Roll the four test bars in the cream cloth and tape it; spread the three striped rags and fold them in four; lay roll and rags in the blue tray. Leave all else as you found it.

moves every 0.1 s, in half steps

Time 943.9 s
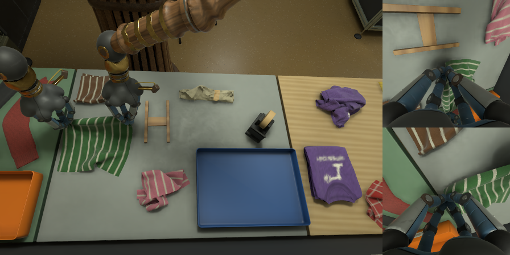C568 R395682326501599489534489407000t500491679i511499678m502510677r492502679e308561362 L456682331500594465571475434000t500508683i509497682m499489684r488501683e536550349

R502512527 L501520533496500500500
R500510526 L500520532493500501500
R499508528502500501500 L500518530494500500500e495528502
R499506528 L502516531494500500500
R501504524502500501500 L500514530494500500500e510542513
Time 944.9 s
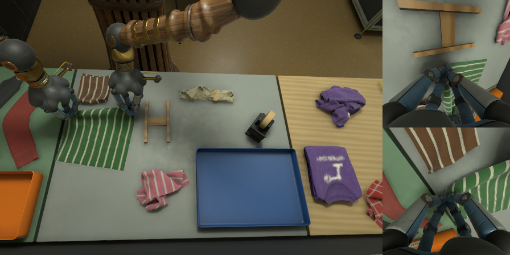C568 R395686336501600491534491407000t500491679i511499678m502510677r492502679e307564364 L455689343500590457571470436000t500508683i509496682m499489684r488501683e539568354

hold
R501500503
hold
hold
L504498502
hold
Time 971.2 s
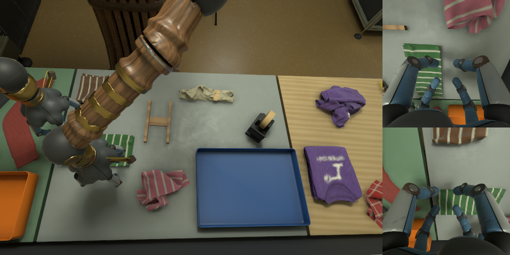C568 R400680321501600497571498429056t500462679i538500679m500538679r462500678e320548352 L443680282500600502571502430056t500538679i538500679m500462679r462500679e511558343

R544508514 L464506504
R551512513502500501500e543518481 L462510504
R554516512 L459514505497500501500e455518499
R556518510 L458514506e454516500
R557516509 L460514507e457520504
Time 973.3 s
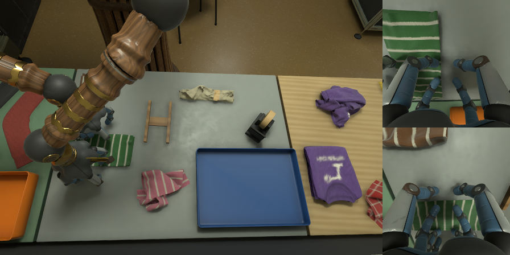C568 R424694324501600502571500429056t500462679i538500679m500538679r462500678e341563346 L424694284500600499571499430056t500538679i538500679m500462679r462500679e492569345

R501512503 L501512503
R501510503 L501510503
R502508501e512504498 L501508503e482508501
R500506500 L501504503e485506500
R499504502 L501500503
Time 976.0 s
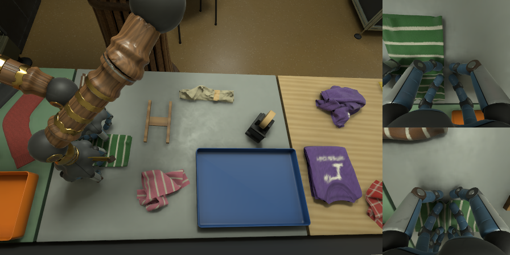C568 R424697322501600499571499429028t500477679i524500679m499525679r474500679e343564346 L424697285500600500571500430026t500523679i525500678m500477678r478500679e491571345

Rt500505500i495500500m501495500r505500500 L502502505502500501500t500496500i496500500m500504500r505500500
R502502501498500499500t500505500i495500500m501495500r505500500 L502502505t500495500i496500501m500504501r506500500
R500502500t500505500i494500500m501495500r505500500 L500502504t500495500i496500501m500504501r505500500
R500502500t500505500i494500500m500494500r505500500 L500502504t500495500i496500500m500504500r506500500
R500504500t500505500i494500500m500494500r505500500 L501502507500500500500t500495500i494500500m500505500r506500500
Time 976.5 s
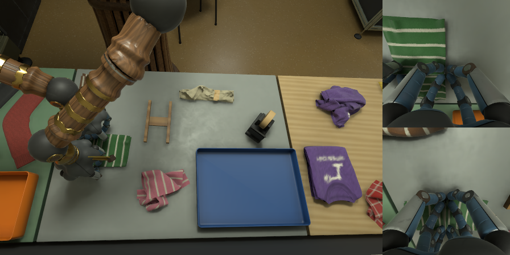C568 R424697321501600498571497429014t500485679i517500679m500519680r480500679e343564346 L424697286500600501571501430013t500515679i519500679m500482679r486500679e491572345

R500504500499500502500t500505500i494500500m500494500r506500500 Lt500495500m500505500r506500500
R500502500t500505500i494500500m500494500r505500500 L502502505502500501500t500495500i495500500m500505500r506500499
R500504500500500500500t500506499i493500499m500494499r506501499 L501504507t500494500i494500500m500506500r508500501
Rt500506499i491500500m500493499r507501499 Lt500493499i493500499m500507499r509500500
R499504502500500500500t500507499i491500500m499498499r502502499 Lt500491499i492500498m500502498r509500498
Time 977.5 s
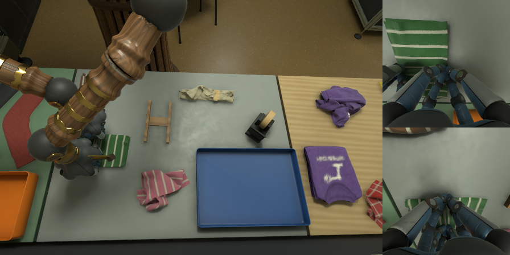C568 R424696320501600497571497430002t500491682i508502683m501513681r488498679e343564346 L424696287500600502571501430003t500510683i512501681m499487680r492498683e491571345

R503502503t500529479 L503504503t500469478
R500494504r536503473 L503496503i462498471
R500486504 L503488503
R501476503497500501500 L501478503502500501500r544501469
R501472503e500478496 L501470503t500470479
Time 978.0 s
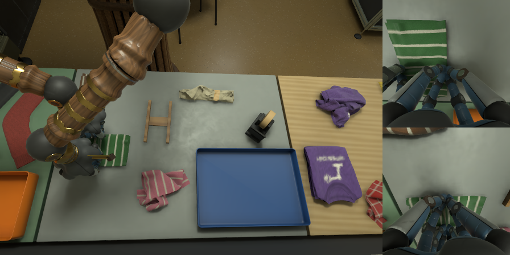C568 R424694320501600496571497430002t500491681i507502682m500512681r489497679e342562346 L424694287500600503571502430001t500509681i512502681m500488680r493499683e493570345

R500472504 L500470504
R502476505 L501476503
R502482501 L502480501503500499500e491492501
R502490501 L501488503
hold
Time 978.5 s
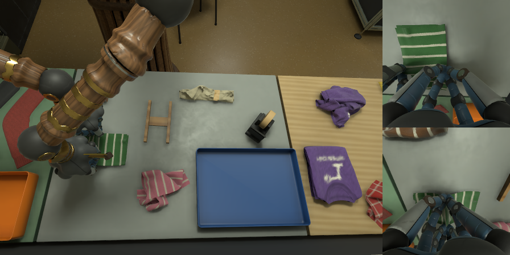C568 R424688320500600496571497430002t500491681i507502682m500512681r489497679e341558345 L424688287500600504571503430001t500509681i512502681m500488680r493499683e494566343

R501498503498500499500
hold
hold
hold
R501490503 L501490503
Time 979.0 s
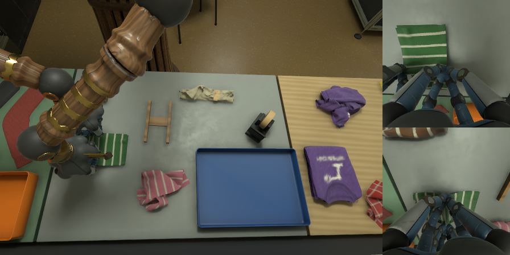C568 R424688320501600495571496430002t500491681i507502682m500512681r489497679e341558345 L424688287500600504571503430001t500509681i512502681m500488680r493499683e494566343

R500480504 L503480503
R498472504500498500500 L505470504500498500500
R498466504500496500500 L505464504500496500500
R500460504e497474497 L505460504
R500458506500498500500e499470497 L504458506500498500500e507474494
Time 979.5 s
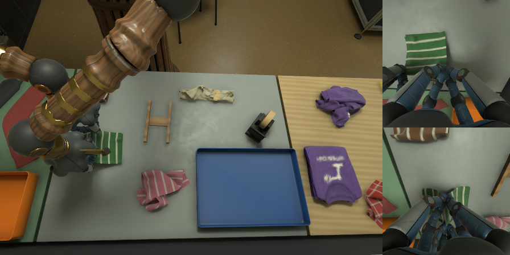C568 R424680321501600495572495431002t500491681i507502682m500512681r489497679e338553345 L425680288500600504572503431001t500509681i512502681m500488680r493499683e498561342

R500456506500496500500 L504454506500496500500
R498454506500496500500 L504452506502496501500
R500454506499496502500 L504454506502496501500
R500456504 L504456506
R500462504500498500500e496476500 L502460505500498500500e502480496
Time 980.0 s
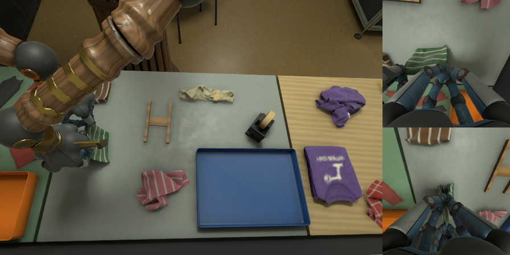C568 R423668322501600494574495433002t500491681i507502682m500512681r489497679e336544345 L426668289500600504575503433001t500509681i512502681m500488680r493499683e503553341

R500466504500498500500e496478500 L503466503502498501500e499482497
R500472504500498500500e500486500 L503472503502498501500
R499480502500498500500e500492500 L503478503
R500490504 L500488504500498500500
hold
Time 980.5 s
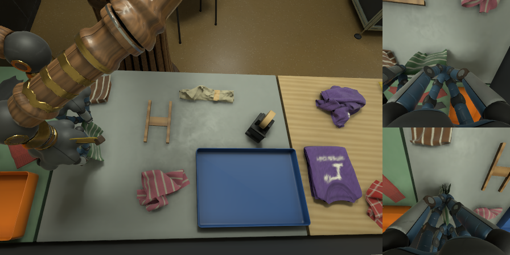C568 R423663322501600494576495435002t500491681i507502682m499512681r489497679e334539346 L426663289499600505576504435001t500509681i512502681m500488680r493499683e504548341

hold
hold
hold
hold
hold
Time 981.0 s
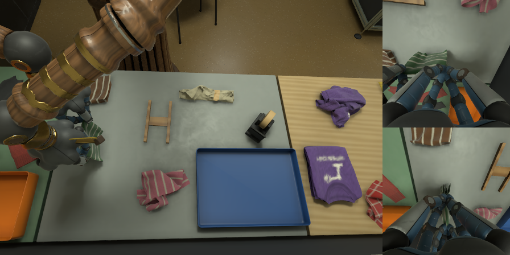C568 R423662322501600494576495435002t500491681i507502682m499512681r489497679e334539346 L426662289499600505576504435001t500509681i512502681m500488680r493499683e504548341

R503498503
hold
hold
hold
hold
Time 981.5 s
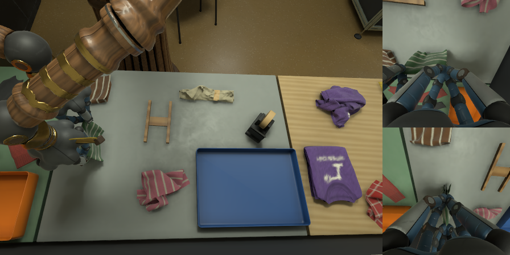C568 R423662322501600494576495435002t500491681i507502682m499512681r489497679e334539345 L426662289499600505576504435001t500509681i512502681m500488680r493499683e504548341

hold
hold
hold
hold
hold
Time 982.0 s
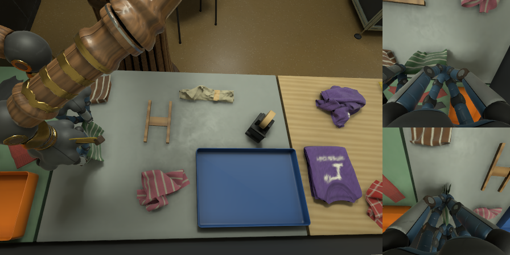C568 R423662322501600494576495435002t500491681i507502682m499512681r489497679e334539345 L426662289499600505576504435001t500509681i512502681m500488680r493499683e504548341

hold
hold
hold
hold
hold
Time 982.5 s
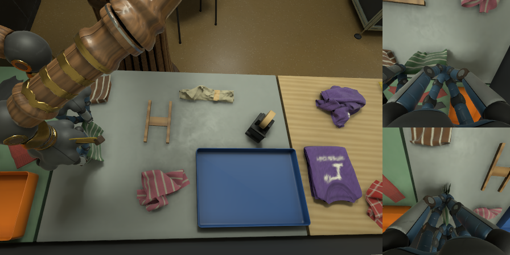C568 R423662322501600494576495435002t500491681i507502682m499512681r489497679e334539345 L426662289499600505576504435001t500509681i512502681m500488680r493499683e504548341

hold
hold
hold
hold
R501498509500492500500 L509496510500494500500
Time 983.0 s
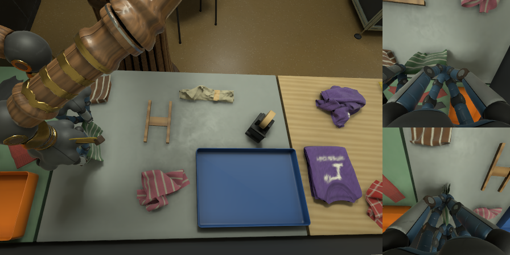C568 R423662322501600494576495435002t500491681i507502682m499512681r489497679e334539345 L426662290499600505576504435001t500509681i512502681m500488680r493499683e504548341

R501496518500486500500 L516496520501486498500
R501494524502480501500 L523494529501480498500
R501492529502476501500 L527492535502476501500
R501492533502474501500e498492499 L531492541502474501500
R501494535502472501500e498490499 L533492546503472499500
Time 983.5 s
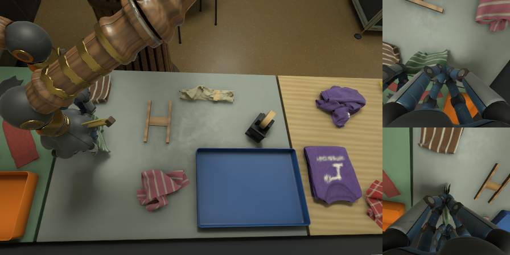C568 R423661329502600496588496453002t500491681i507502682m499512681r489497679e333537346 L433661298499600505588504453001t500509681i512502681m500488680r493499683e513544342

R500494537503470499500 L534492549504470500500
R499494539503470499500 L535494551504470502500
R501494539502472501500e501492498 L534496553504470500500e542488509
R502496538502472501500e504490500 L532496552503472499500e532484511
R502496538503470499500e500494500 L530496554503472499500e533490509
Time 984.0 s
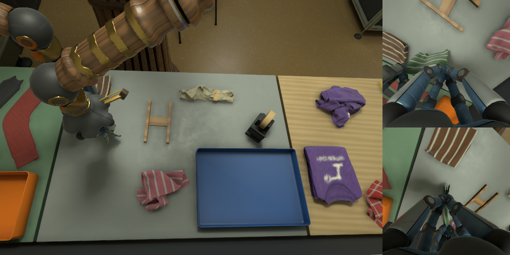C568 R423660339503600498598496479002t500491681i507502682m499512681r489497679e333535346 L442660312497600507598504479001t500509681i512502681m500488680r493499683e525539344

R502498538505468498500e500494500 L531498556505470498500e534490508
R503500540505468498500 L533500561508468497500
R506494537505468498500 L532494563505468498500
R506498542505470498500 L534498570505468498500
R508498542505470498500 L535498573506470496500e533488514
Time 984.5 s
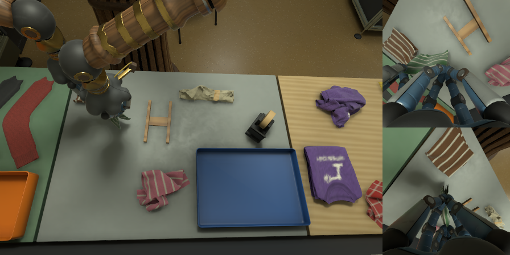C568 R425660350505600504599494509002t500491681i507502682m499513681r489497679e333533346 L450660329497599510600502510001t500509681i512502681m500488681r493499683e537535348

R508498542505470498500 L533498572508470497500e533486514
R509498541503470497500 L529498571505470498500e534494516
R509500541503470497500 L526500572505472498500e534496516
R506500542505472498500 L525500571505472498500e528500516
R505496539505472498500e512496496 L518494566505472498500e525498513
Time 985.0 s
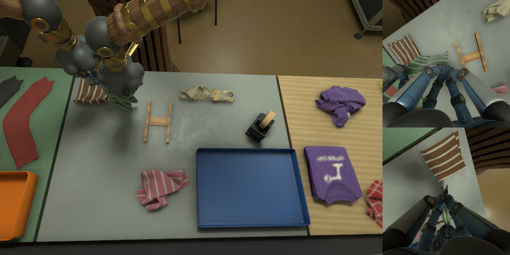C568 R427660361506599510593491535002t500491681i506502682m499513681r489497679e336534345 L458660348495599513593500537001t500509681i512502681m500488681r493499683e546532353

R505500541505472498500 L514498566506474496500e520506510
R505500541505478498500 L511498563508478497500e512508507
R503504545506484496500 L508504564508484497500e513510505
R501500544506486496500 L506502563508486497500e507508503
R500504548506486496500 L505504565508486497500e507510503
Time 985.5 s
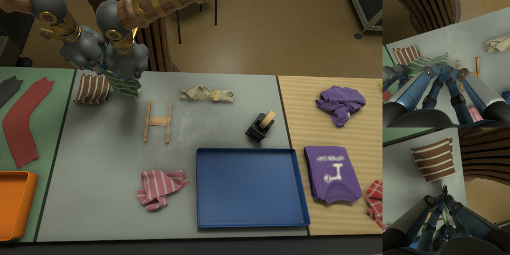C568 R428660372506599516585486552002t500491681i506502682m498513681r489497679e338534344 L461660365495598518585494553001t500509681i512502681m500488681r493499683e550533355

R502506548505486498500 L505504565508486497500
R502506546507486499500 L505506567508486497500
R502506548508486497500 L504506564505486498500
R502506546508486497500 L503506560505488498500
R501506544505488498500e512512496 L502506557508488497500e506518502
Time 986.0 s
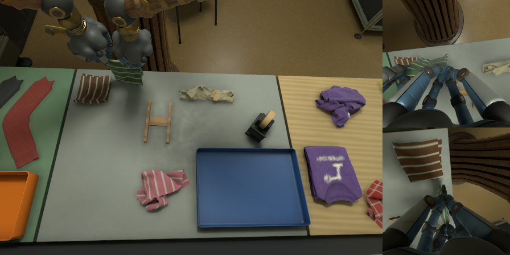C568 R429662385506597523577481561002t500491681i506502682m498513681r489497679e339539344 L462662382495597523577489563002t500509681i512502681m500488681r493499683e553538357

R500506541505488498500e514512497 L504506554508488497500e504514502
R500506537505488498500e510512498 L502506546505490498500
R500506532503490497500e509514499 L500506541503492497500
R500504526503494497500e504508500 L500504532503494497500
R500502520503496499500e503506499 L499502523503494499500
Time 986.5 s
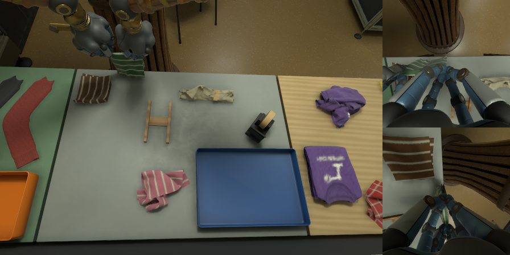C568 R429663393506596527571477567002t500491681i506502682m498513681r489497679e342541343 L463664393495596527571484569002t500509681i511502681m500488681r493498683e553542357

L500502515
hold
R499498502 L499498502
hold
hold
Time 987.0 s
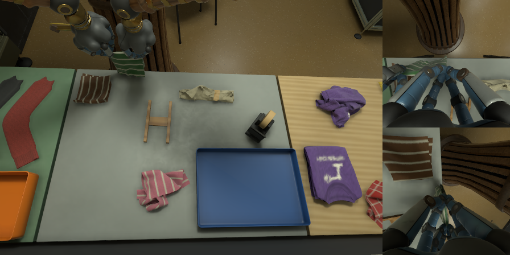C568 R430664394506596527570477567002t500491681i506502682m498513681r489497679e343542343 L463664394495596527570484569002t500509681i511502681m500488681r493498683e554543357

hold
R497500503 L497500501
hold
L497500503
hold
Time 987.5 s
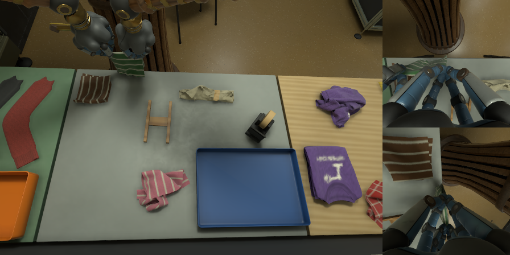C568 R429664394506596527570477567002t500491681i506502682m498513681r489497679e343542343 L462664394495596527570484569002t500509681i511502681m500488681r493498683e553544357

hold
L499498502
hold
R498500499
R498502495 L500502496
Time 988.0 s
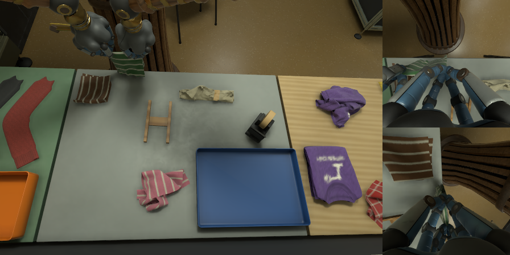C568 R429664393506596527570477567002t500491681i506502682m498513681r489497679e342542343 L462664394495596527570484569002t500509681i511502681m500488681r493498683e553544357

R498506490 L498506488
R499510482 L497508481
R499512476503500499500 L497510477502500501500
R499514471 L499514471
R498516469502500501500 L500516470503500499500
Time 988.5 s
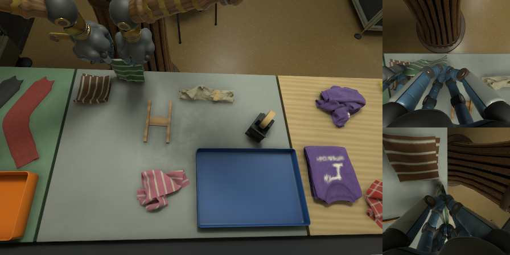C568 R429667387506596528570476567002t500491681i506502682m498513681r489497679e341543343 L462667387494596528570484569002t500509681i511502681m500488681r493498683e553544357

R499520465502500501500 L499520465503500499500
R499522461503500499500e499510502 L498522458504500500500e492508494
R499526456504500500500 L499526456e490508494
R500528454504500500500 L500528454502500501500
R501530457504500500500 L500530459506500500500
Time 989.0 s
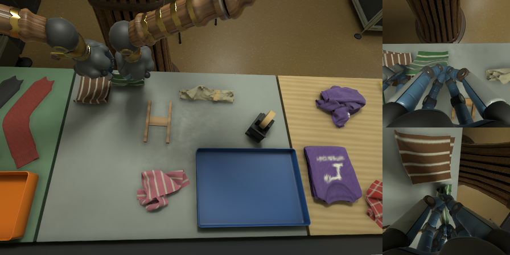C568 R429674376506595532570473566002t500491681i506502682m498513681r489497679e341547344 L462674376495595532571481568002t500509681i511502681m500488681r493498683e551547356

R500530459506500500500 L499530461506500500500
R500532463507500499500 L500532463506500500500
R499532465507500499500 L499532465507500499500
R500532470506500500500e510532502 L500532470507500499500
R499530471504500500500e513528501 L499530471504500500500
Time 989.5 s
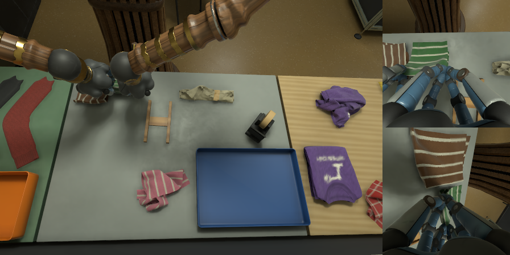C568 R429682366506592539570468564002t500491681i506502682m498513681r489497679e341556345 L462682366495592539571476566002t500509681i511502681m500488681r493498683e548556355

R500528474504500500500 L500528474504500500500
R499526476504500500500 L499526476504500500500e484528498
R498526478504500500500 L498526478504498500500e482526497
R498524478504500500500 L498524478504498500500e482526497
R501522483504500502500 L500522480504500500500e484524498
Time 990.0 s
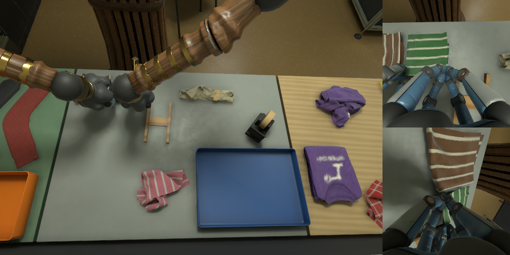C568 R429691359506589544570465562002t500491681i506502682m498513681r489497679e343564346 L462691359494589544570472565002t500509681i511502681m500488681r493498683e544563355

R501520483502500501500 L501520483
R501516487503500499500 L500516489502500501500
R499510493 L499510493502500501500
R499504497500500500500 L500504496
hold
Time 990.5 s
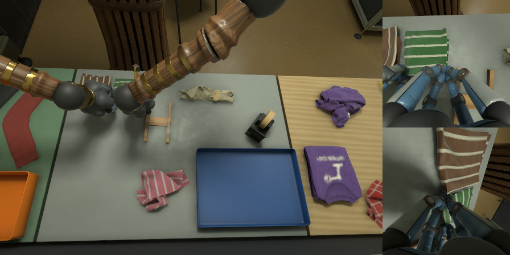C568 R429694356506589546570463561002t500491681i506502682m498513681r489497679e345568346 L462694356494589546570471565002t500509681i511502681m500488681r493498683e542567355

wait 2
R499498502i458498471m502461472r536503474 L499498502t500471480i463498472m500539471r542502471
R499496502t500517487i472498482m502473480r524503482 L499496502t500482487i475498481m500526481r529502481
R498494499502500501500t500496495i499498494m502502496r499503495 L500494500t500504495i500498494m500498496r501501493
R498492499t500480498i523498497m502517498r482503499 L500492500t500520498i516498498m500483498r480501498
R499492502t500480500i527498497m502523501r479504501 L500490500t500518500i521497500m500479500r475501498
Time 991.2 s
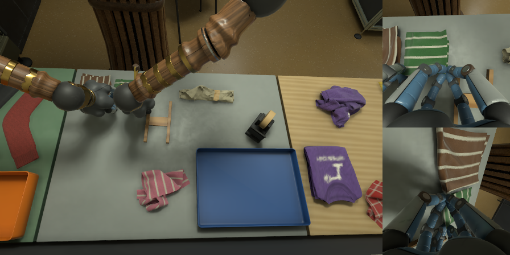C568 R429693355506588547570463561012t500484678i509501680m499516678r485498676e345568346 L462693356494589546570471565012t500516678i514501677m500484677r490500679e542566355

R497490501498500499500t500484501i526499499m501518500r480502503 L500488500t500516501i520499502m500481501r477500500
R496484498494500500500i513500500m500507500r491500501 L501486498496500498500i510500501m500491501r488500499
R497480497488500502500i503500500r498500500 L503482499490500498500i502500500m500498500r496500499
R496474494488498502500m500499500r501500500e499462491 L503474497487502499500
R494470493488498502500 L503468493487502499500i499500500m500501500
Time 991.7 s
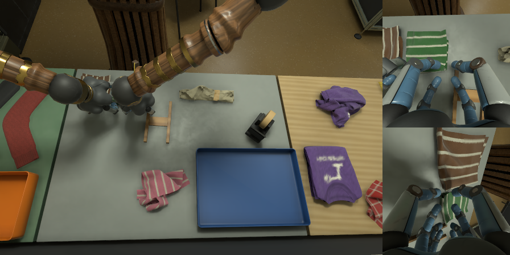C568 R429690355505591542570467563044t500468679i532500679m500533679r467500679e344562345 L463690355495591542570473566045t500532679i532500678m500467679r468500679e544561355

R494466489487500501500 L505466489488500497500e501460492
R492466488487502501500 L505466487487502499500
R488464482485512505500 L508464482485510500500
R485462474482522508500 L510462472480518500500
R480458466479526509500e495436496 L514460462478520502500
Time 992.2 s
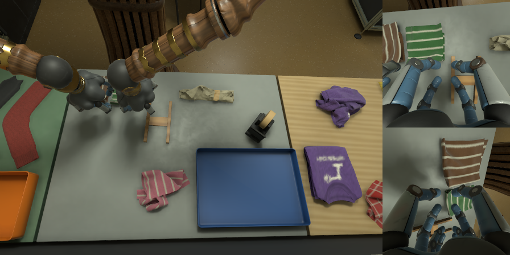C568 R426680349504596527577480561044t500468679i532500679m500532679r468500679e341549344 L465680348498596527575483564044t500532679i532500678m500468679r468500679e546549353

R476456460477526508500 L517458455478520502500
R475456457480524507500 L518460451478520502500e504450500
R476460460482522508500 L518464451480518500500e506456500
R478466465486518507500 L515468459485514500500
R483474473490514504500 L511476468489510500500
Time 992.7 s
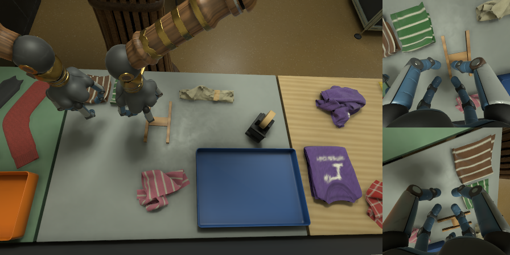C568 R419669337501600509589495545044t500468679i532500679m500532679r468500679e338533344 L470670335500600509585495552044t500532679i532500678m500468679r468500679e549536354

R490486487 L504486484
L502494496
L499498502498500499500
hold
hold
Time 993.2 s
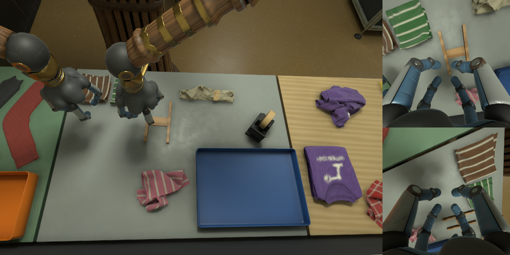C568 R418667335501600507590496543044t500468679i532500679m500532679r468500679e338532345 L471668332500600507586497550044t500532679i532500678m500468679r468500679e549535355

L499500493499494502500t500503499i503500500m500497500r497500500
L496500483497486501500t500509499i509500500m500492500r492500500
L494498478496482500500t500512500i513500500m500488500r488500500
L492498473496480500500
L490500468496476500500e488508493
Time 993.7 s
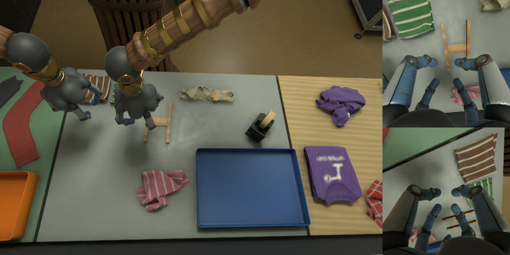C568 R418667335501600507590497543044t500468679i532500679m500532679r468500679e338532345 L469668327499600504580498561065t500543679i543500678m500458679r458500678e549536354

L489500465496472500500t500502500e483510489
L489500463496470500500m500499500e484512491
L489500459494468500500
L490498457494466500500
L490498457493466501500
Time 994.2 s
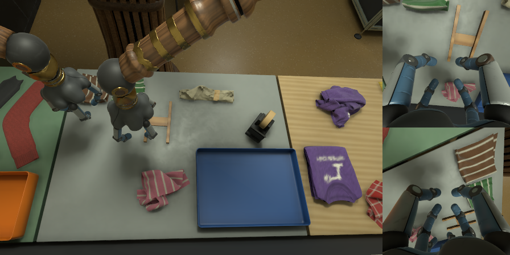C568 R418667335501600507590496543044t500468679i532500679m500532679r468500679e338531345 L467668316498600500558501581070t500545679i545500679m500456679r456500679e545539352

L490500457493466501500e479512489
L488500456494466500500
L490500457494468500500
L492500458493468501500
L493500460493470501500
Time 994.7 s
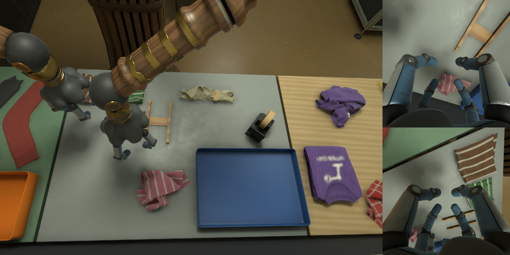C568 R418667335501600507590496543044t500468679i532500679m500532679r468500679e337532345 L464669303499600494530506595070t500545679i545500679m500456679r456500679e541541350

L494500463494470500500
L496502464496470500500e476516490
L493504465497470503500e481514494
L493504465496468505500e483518495
L496506464496466505500e483524495
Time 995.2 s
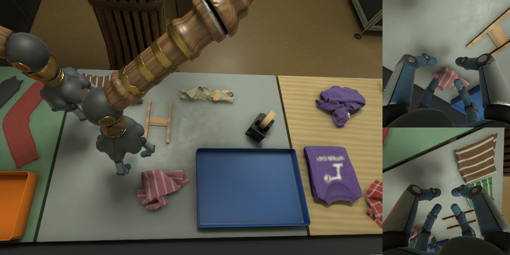C568 R418667334501600507590496543044t500468679i532500679m500532679r468500679e338531344 L462670292500600491501509600070t500545679i545500679m500456679r456500679e536544349

L496508462497466503500e479526493
L495508461497466503500e473528491
R499498502 L495510461496466505500e473526491
L497510460496466505500
L498510462498468504500
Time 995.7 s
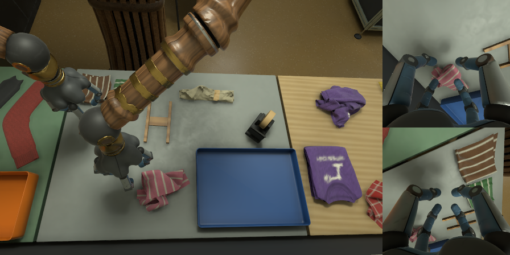C568 R418667335501600507590496543044t500468679i532500679m500532679r468500679e338532345 L462673280499599488468511594070t500545679i545500679m500456679r456500679e531550347

L497512466498468504500
L497510466497470503500
L496510468497472503500
L497510471497474503500e471520497
L498510473497474503500e471518497
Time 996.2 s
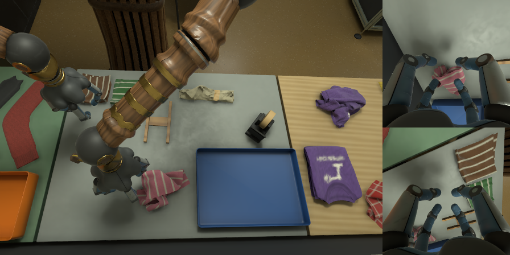C568 R418667335501600507590496543044t500468679i532500679m500532679r468500679e338531345 L461676272500599488445510583070t500545679i545500679m500456679r456500679e525556346

L497508475497478503500e473520497
L498508480497482503500e474522496
L500504485497486501500
L499504491497488501500
L500500496
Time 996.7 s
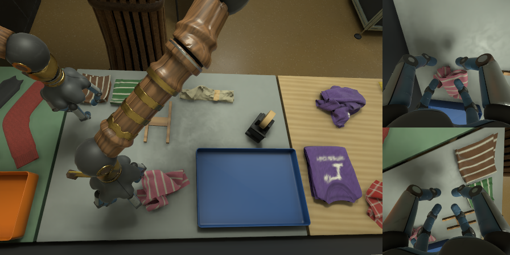C568 R418667335501600507590496543044t500468679i532500679m500532679r468500679e338531344 L460679265500599486430510571070t500545679i545500679m500456679r456500679e520559345

L500498500
L499498502500500500500
hold
hold
hold
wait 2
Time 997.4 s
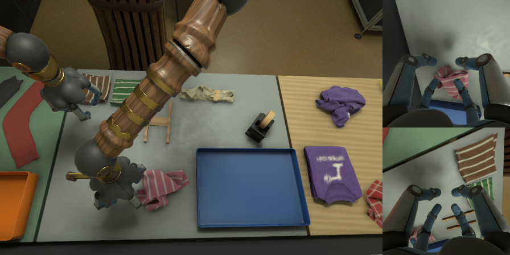C568 R418667335501600507590496543044t500468679i532500679m500532679r468500679e338531344 L460679265500599486429510570070t500545679i545500679m500456679r456500679e520559345

L502496505
hold
hold
L499498502
hold
L503496499500496500500t500495500i496500500m500504500r504500500
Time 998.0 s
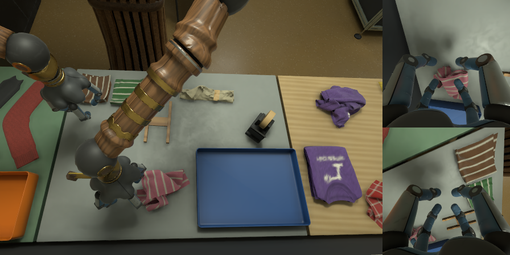C568 R418667335501600507590496543044t500468679i532500679m500532679r468500679e338531344 L460679265500599486429510570070t500545679i545500679m500456679r456500679e521559345

L508492497502490501500
L514488493501482503500i496500500m500504500r504500500
L522486488501476503500t500498499i496500499m500504499r504500499
L526484485503470503500t500492497i488500496m500512496r512500496
L527482483505466504500t500499500i498500500m500502500r502500500e484504496
